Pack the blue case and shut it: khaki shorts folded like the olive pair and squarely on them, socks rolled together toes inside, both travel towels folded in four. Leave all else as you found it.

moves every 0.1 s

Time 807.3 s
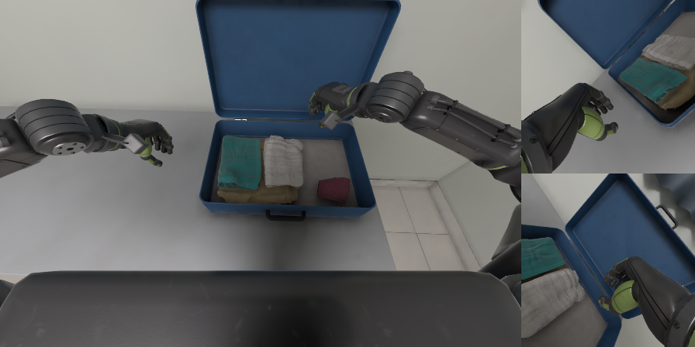C558 R538596357499597526456476587026t515526624i521567625m504568625r487568622l473570609e615567287 L433601328501600500476500403026t515474625i521433626m504433626r487433621l472431609e365554258 E500559

hold
R500499499
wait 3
R499499499
hold
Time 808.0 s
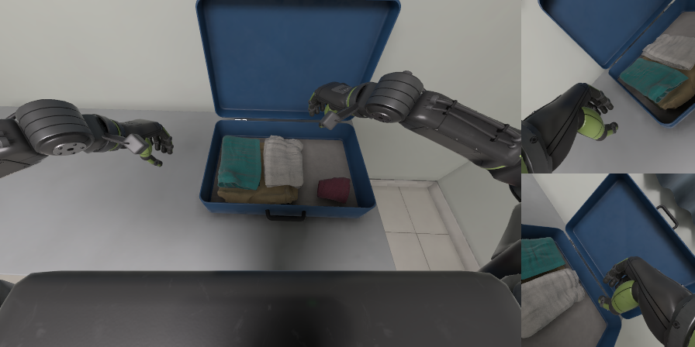C558 R537596357500597526456476587026t515526624i521567625m504568625r487568622l473570609e615567287 L433601328500600500476500403026t515474625i521433626m504433626r487433621l472431609e365554258 E500559

hold
hold
E498491
E492467
E484435
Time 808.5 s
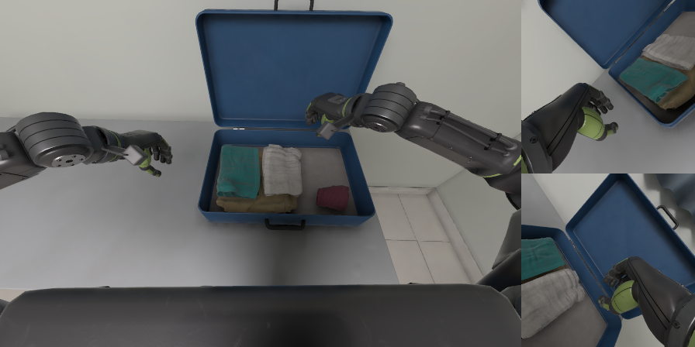C554 R535597357499597526455476586026t515526624i521567625m504568625r487568622l473570609e614568288 L431602326500600500477500403026t515474625i521433626m504433626r487433621l472431609e365555255 E499554

E477408
E474396
E477405
E484434
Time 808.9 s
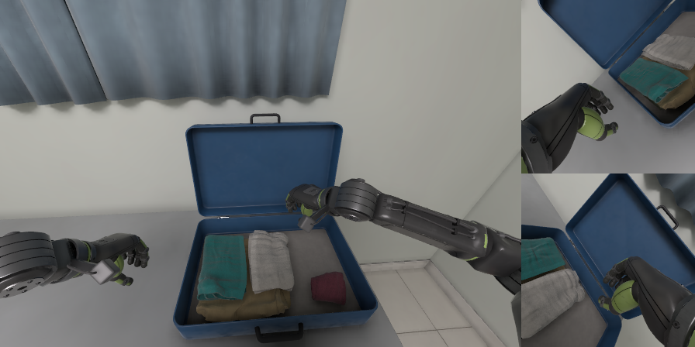C530 R523604356497597526447476581026t515526624i521567625m504568625r487568622l473570609e608575296 L423609315500600500487500401026t515474625i521433626m504433626r487433621l472431609e363562237 E493531

hold
hold
hold
hold
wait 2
